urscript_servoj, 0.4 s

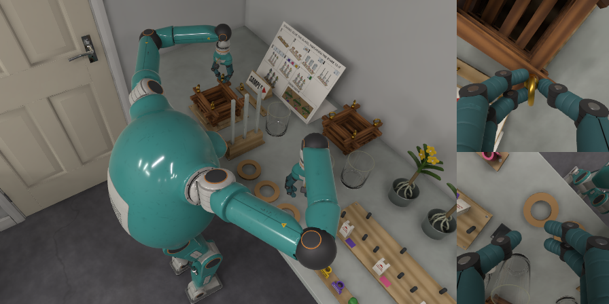R joints 95 102 -68 134 112 -89 -80, 305 -313 206, -1 -1 -100, -70 71 0, 25, tips 0 -22 146, 12 21 147, -12 20 146. L joints 63 84 -45 101 -87 95 156, 442 395 130, -1 1 -100, -55 84 1, 6, tips 0 14 145, 12 -13 146, -12 -6 146. Torso joints 475. Base. Camera -232 -705 1178, 34 53 -78, 85 -53 1
servoj([1.6586, 1.7808, -1.1912, 2.3371, 1.9484, -1.5607, -1.4010]) # right
rq_move(203) # right
set_thumb([0.000, -0.022, 0.146]) # right
set_index([0.012, 0.021, 0.147]) # right
set_middle([-0.012, 0.020, 0.146]) # right
servoj([1.0993, 1.4638, -0.7797, 1.7611, -1.5210, 1.6511, 2.7167]) # left
rq_move(243) # left
set_thumb([0.000, 0.014, 0.145]) # left
set_index([0.012, -0.013, 0.146]) # left
set_middle([-0.012, -0.006, 0.146]) # left
set_torso([0.475])
set_base([0.000, 0.000, 0.0000])

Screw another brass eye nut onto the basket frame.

rq_move(204) # right
set_thumb([0.000, -0.021, 0.146]) # right
set_middle([-0.012, 0.021, 0.146]) # right
servoj([1.0978, 1.4587, -0.7818, 1.7618, -1.5256, 1.6482, 2.7204]) # left
rq_move(255) # left
set_thumb([0.000, 0.008, 0.143]) # left
set_index([0.012, -0.006, 0.143]) # left
set_middle([-0.012, -0.004, 0.145]) # left
set_base([0.000, 0.000, 0.0001])
